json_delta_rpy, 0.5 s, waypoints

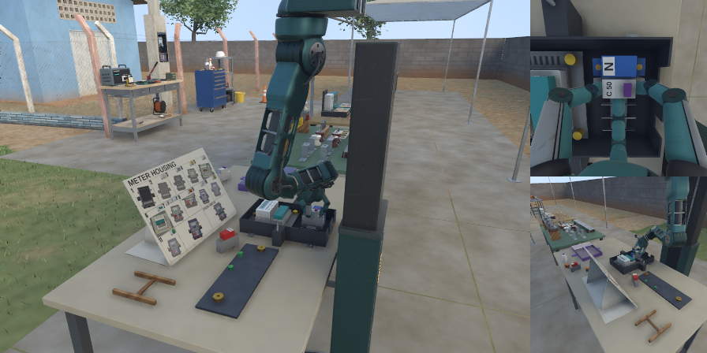R 84 -227 60, 0 -32 -95, -87 46 -16, 26, tips 0 -31 151, 28 16 152, -1 0 140. Base. Camera -189 959 646, 34 -88 -34, -93 -36 0

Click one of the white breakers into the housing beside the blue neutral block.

{"arm": {"position": {"x": -0.1, "y": 0.0, "z": -0.1}, "rotation": {"roll": 0.2, "pitch": 0.2, "yaw": 0.0}, "grip": 0.21, "thumb": {"thumb_x": 0.0, "thumb_y": -3.3, "thumb_z": -0.5}, "index": {"index_x": 1.5, "index_y": 0.8, "index_z": 0.3}, "middle": {"middle_x": -3.0, "middle_y": 2.0, "middle_z": 0.5}}, "base": {"forward": -0.3, "left": 0.0, "turn_left": 0.0}}
